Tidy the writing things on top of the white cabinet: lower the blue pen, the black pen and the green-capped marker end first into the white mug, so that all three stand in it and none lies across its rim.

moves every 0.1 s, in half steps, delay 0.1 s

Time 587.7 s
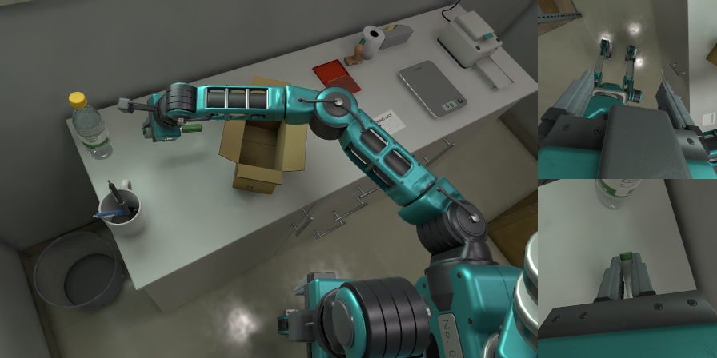C561 R460689375458587526480464591016e556632357 L536626259500600500500500600094e548589188

R471462482512526521500
R470462479511526523500
R470464479510526525500
R474466476510524525500
R475466473510522525500
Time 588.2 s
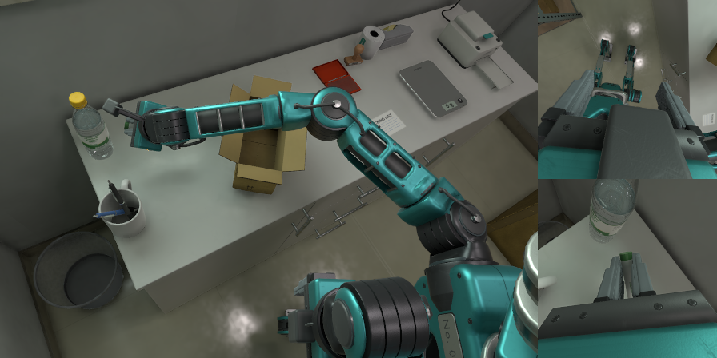C561 R452678369449573546512453588016e553627353 L536626259500600500500500600094e548589188

R479464470509522527500
R483466465509522527500
R488468465511520528500
R493468463511520528500
R498468463508518528500
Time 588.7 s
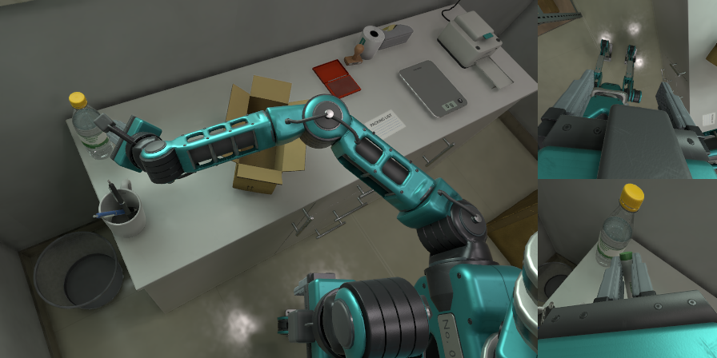C561 R448669360444553563541451577016e548625347 L536626259500600500500500600094e548589188

R501470461508518530500
R503470461509516531500
R507472459509514531500e484494473
R508472460509514531500
R510470460509514531500
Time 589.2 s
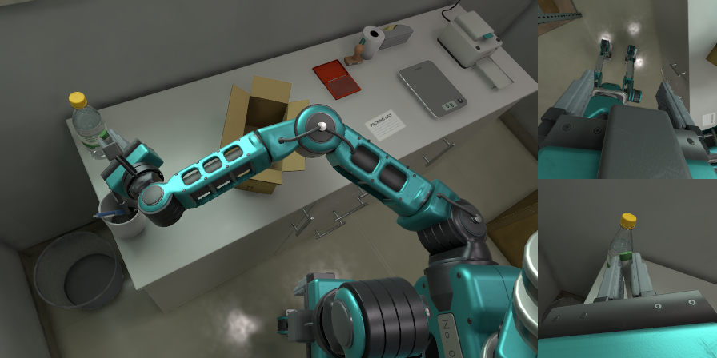C561 R448660349442530576565461565016e544624340 L536627259500600500500500600094e548589188

R513472460509512533500
R515474459509510533500
R515476459509510531500
R515478459511510532500e484498459
R516478457510508534500e484492455
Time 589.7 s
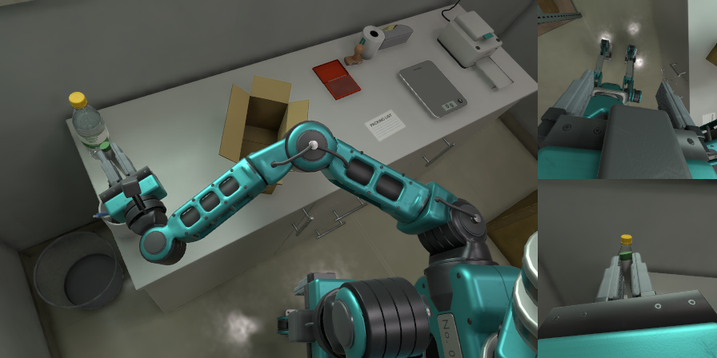C561 R452653338445505583581479555016e540625332 L536626259500600500500500600094e548589188

R517478455510506534500e488494456
R519484456510504534500e486498451
R519488456510504534500e487502449
R518492458510504529500e489506450
R516500463509502527500e491514458
